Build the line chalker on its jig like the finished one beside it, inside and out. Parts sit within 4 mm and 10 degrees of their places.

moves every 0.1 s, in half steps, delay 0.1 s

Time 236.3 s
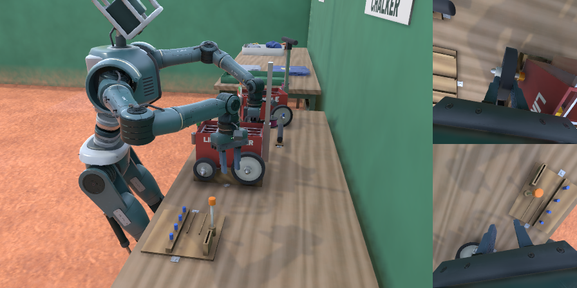C523 R514628511504600493414500449038e454573467 L543642629501600500483500401024e493559677

L497500487
hold
hold
hold
L499502498500500500511
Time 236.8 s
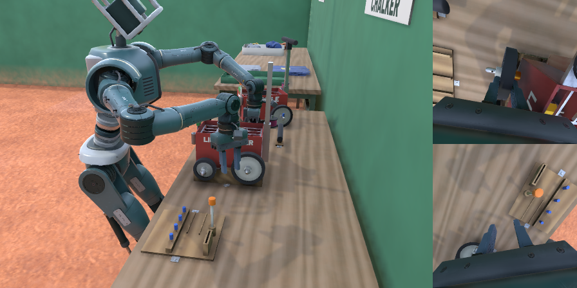C523 R514628511504600493414500449038e454573467 L543642626500600500483500401024e493559675

hold
hold
hold
hold
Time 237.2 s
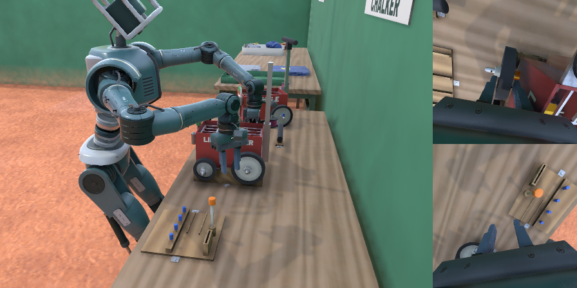C523 R513628511504600493414500449038e454573467 L543642626500600500483500401035e493559675

hold
L501494502
L500484503
L500468500
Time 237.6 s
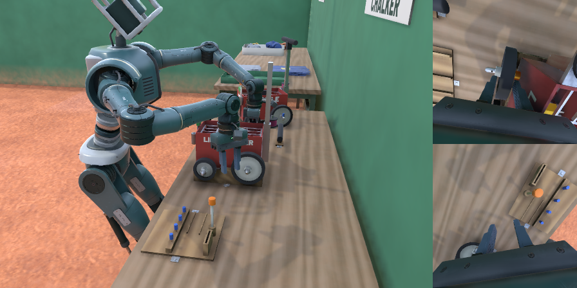C523 R514628511504600493414500449038e454573467 L543641626500600500483500401035e493559675

L499452498
L499432498
L494416500
L492404499
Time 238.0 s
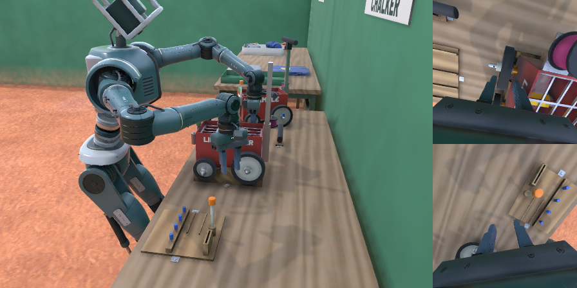C523 R514628511504600493414500449038e454573467 L543630626501600500483500401035e492554677

L484398500501502502500e484446509
L482394500e480440507
L477392501
L474390501
